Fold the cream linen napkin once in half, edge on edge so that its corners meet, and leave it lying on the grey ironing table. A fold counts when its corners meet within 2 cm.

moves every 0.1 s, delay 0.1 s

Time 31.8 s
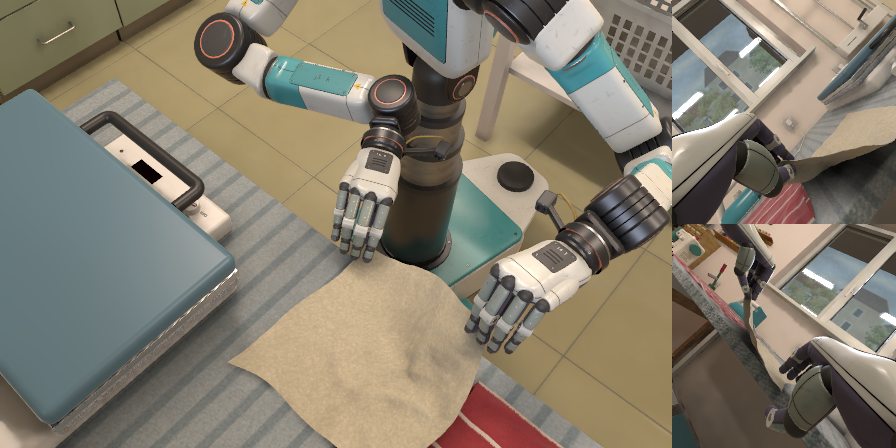C555 R510698381476574437487433427049t515516622i521579623m504579623r488580619l472581607e456689476 L542677340449573454565567535000t516461621i521448620m505455622r488452620l472451606e624698425

R499505500 Li498522489
R501504500
R501502500
L499500500
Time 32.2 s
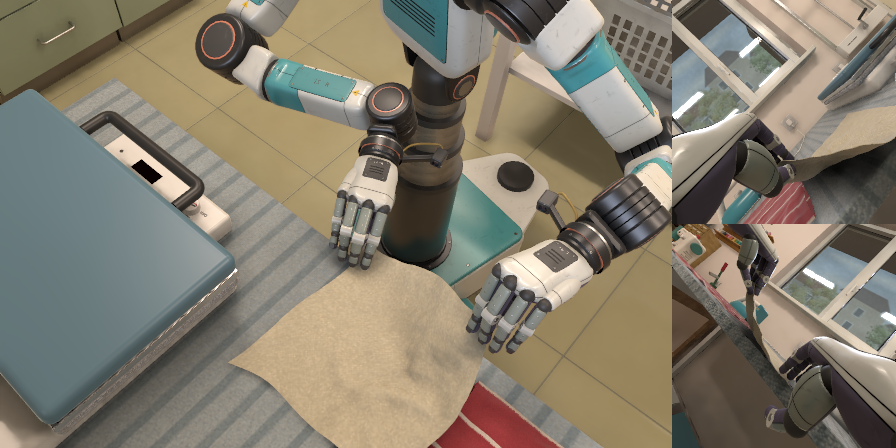C555 R510700381476574437488433427049t515516622i521580623m504579623r488580619l472581607e456690477 L542677340450573454565567535000t516461621i521448620m505455622r488452620l472451606e625698426

L499500500
Ri500498500
hold
L500499500
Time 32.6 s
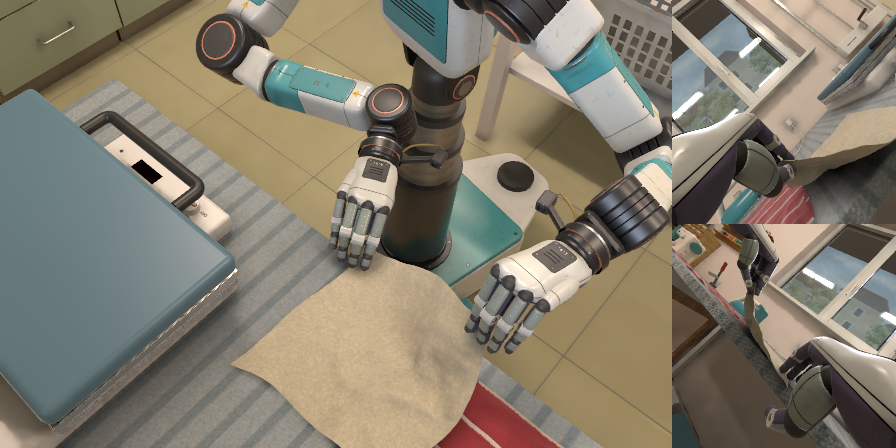C555 R510701381476574437487433427049t515516622i521580623m504579623r488580619l472581607e456690477 L542677340449573454565567535000t516461621i521448620m505455622r488452620l472451606e624698426

R500500501i500498501
R501500500 L501500500
L501500501
R500500500i500497500
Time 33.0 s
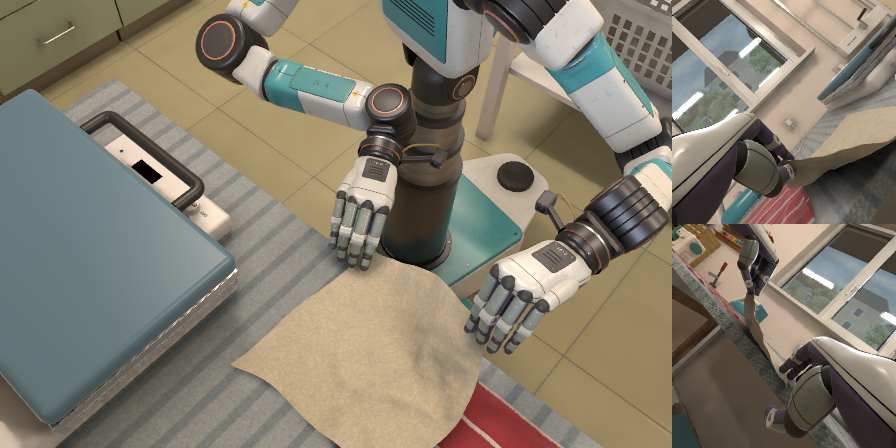C555 R510701381476574437487433427049t515516622i521580623m504579623r488580619l472581607e456690477 L542677340449573454565567535000t516461621i521448620m505455622r488452620l472451606e624698426

hold
hold
R500500499499500500500i499503500l500499500
R500499498t500504500i500501499m500496500r500496500l500496501e500498498
R500499498498500500500i500500499m500495500r500495500e500498497
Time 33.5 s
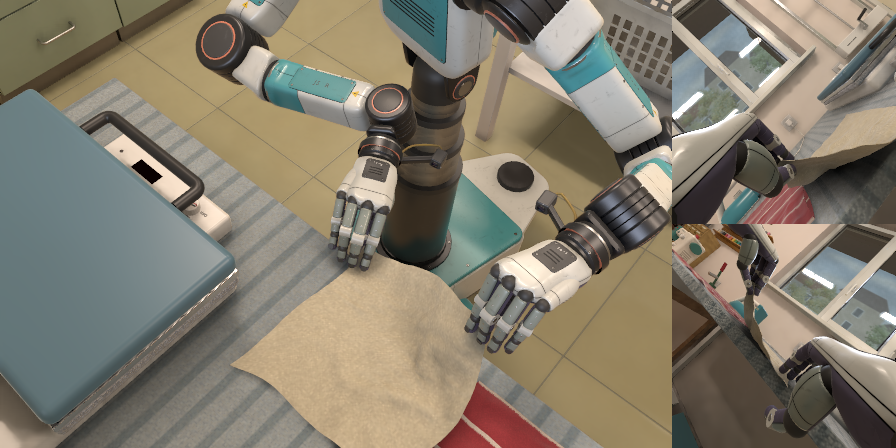C555 R509700381476573436487432427049t515516622i521580623m504579623r488580619l472581607e456690477 L542677340449573454565567535000t516461621i521448620m505455622r488452620l472451606e624698426

R501498497497500500500t500504500r500495500
R500498498i500497500m500495500r500495500l501496501 L500499500
R500498498498500501500t500503500i500494500m500495500r500495500l500495500
R500497499497500501500t500503500r500495500l500495500
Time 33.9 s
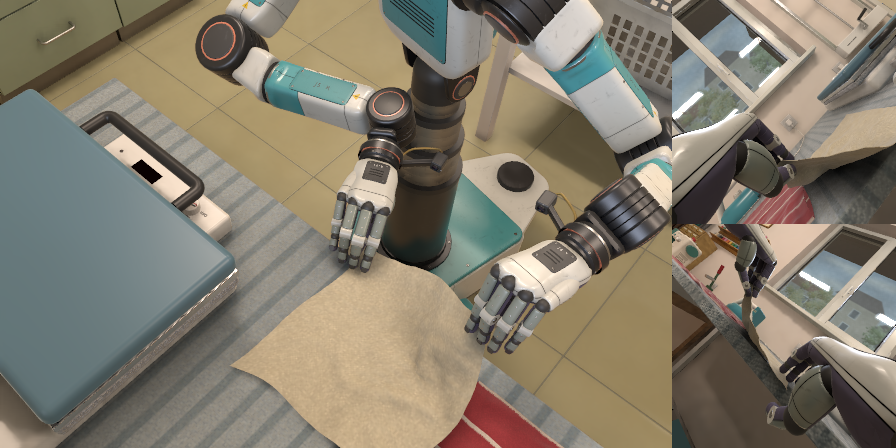C555 R509700379476571434487430429041t515520622i521579623m504573623r488573619l472576608e456690476 L542677340450573454565567535000t516461621i521448620m505455622r488452620l472451606e624699425

R501497499t500504500i500495500m500495500r500495500l500495500
R500497499498500500500t500504500i500496500m500495500r500495500l500493500
R500497498497500500500t500504500r500495500l500493500
R501498499t500504500i500497500m500495500r500495500l500494500
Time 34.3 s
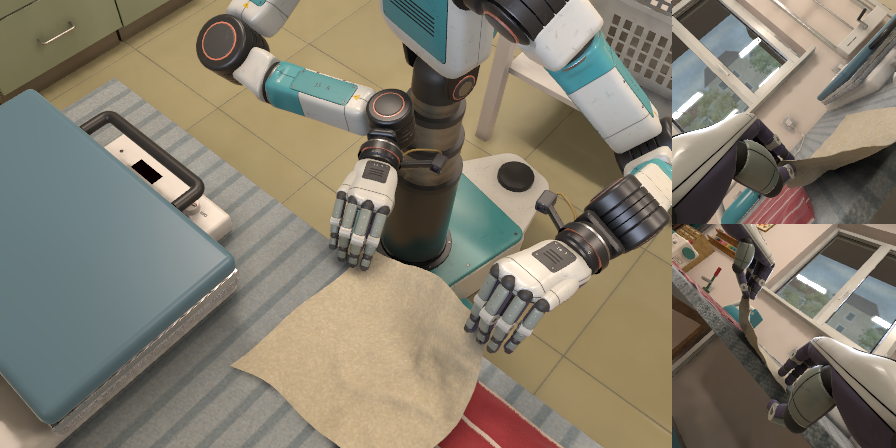C555 R509699379475569432488428432032t515524622i521573623m504568623r488568619l472570608e456690477 L542677340449573454565567535000t516461621i521448620m505455622r488452620l472451606e624699425

R501498499498500501500t500504500m500495500r500495500l500496500
R501497499t500504500i500498500r500495500l500496500
R501497500t500504500i500497500m500495500r500495500l500496500
R501497500t500505500m500495500r500495500
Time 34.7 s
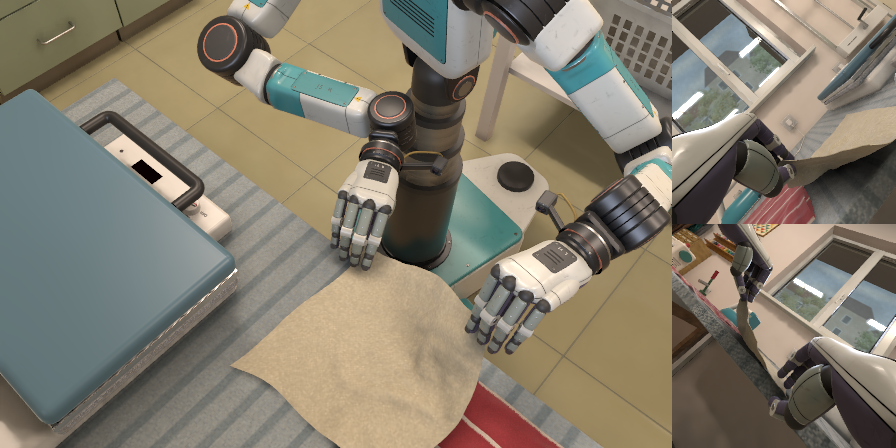C555 R510698378475566430489426434023t515529622i521570623m504562623r488561619l472562608e457690476 L542677340450573454565567535000t516461621i521448620m505455622r488452620l472451606e624699425

R501497500t500505500i500498500m500495500r500495500l500497500
R501497499t500505500i500498500m500495500r500495500l500497500
Rt500505500i500498500m500495500r500495500l500497500
R500498500t500504500i500497500m500495500r500495500l501496500
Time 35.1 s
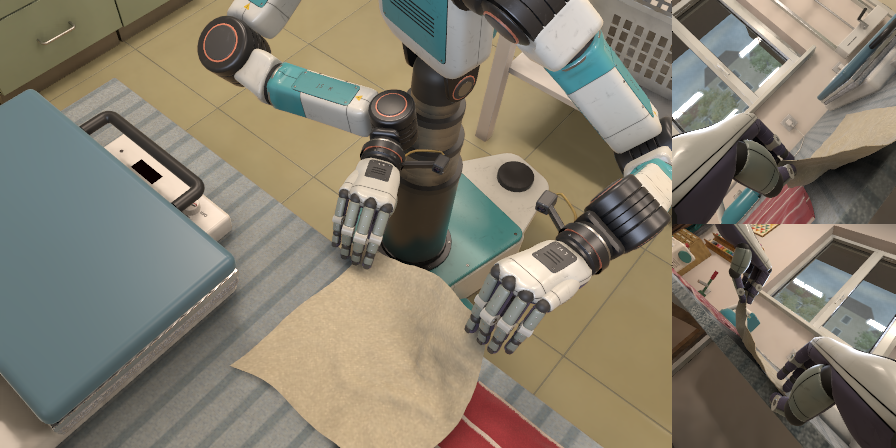C555 R510697378475567430488426434014t515534622i521568623m504556623r488556619l472559608e457690476 L542677340449573454565567535000t516461621i521448620m505455622r488452620l472451606e624699425

Rt500505500i500497500m500495500r500495500l501496499
Rt500505500i500497500m500495500r500495500l500495499
Rt500505500i500497500m500495500l500496499
Rt500505500i500497500l499500500
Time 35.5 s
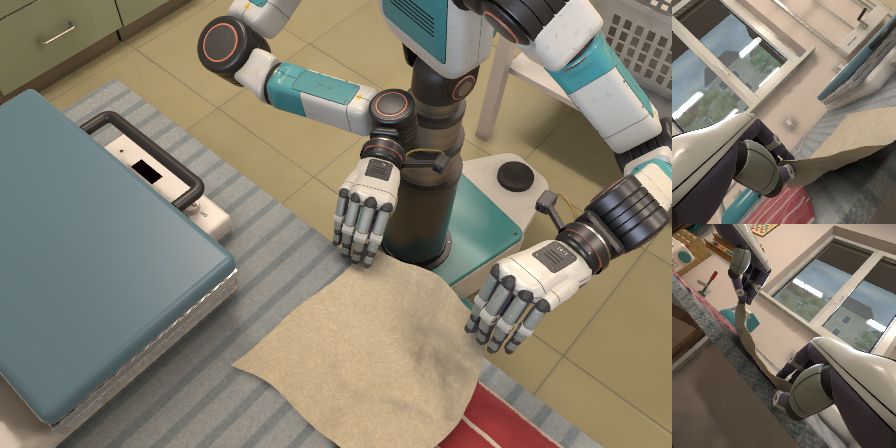C555 R510696378475566430489426434004t515539622i521564623m504551623r488550619l473554607e457690476 L542677340449573454565567535000t516461621i521448620m505455622r488452620l472451606e624699425

Rt500505500i500497500l500499500
Rt500506500i500496500m500497499l500498500
Rt500506499i500496499
Rt500506499i500495499
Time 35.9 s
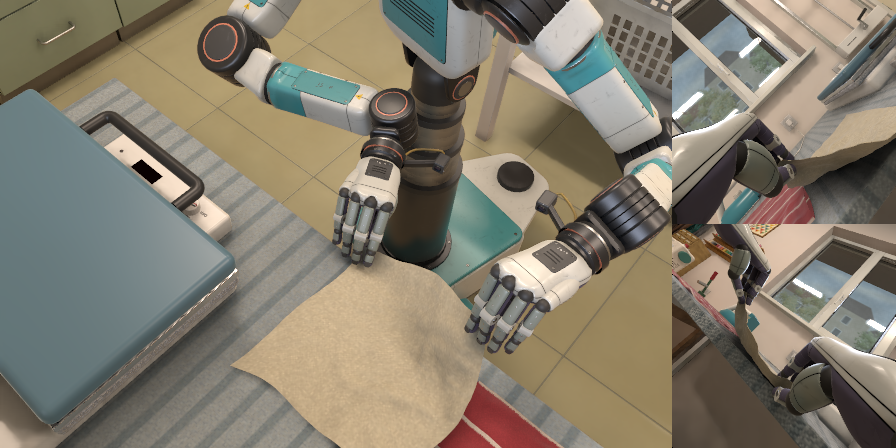C555 R510696378475566430489426434000t515542623i521561622m504551625r488548619l472552607e457690476 L542677340449573454565567535000t516461621i521448620m505455622r488452620l472451606e624699425

hold
Rt500502499i500499500
Ri500497499
R500500500i500495499
R500496500i500496499
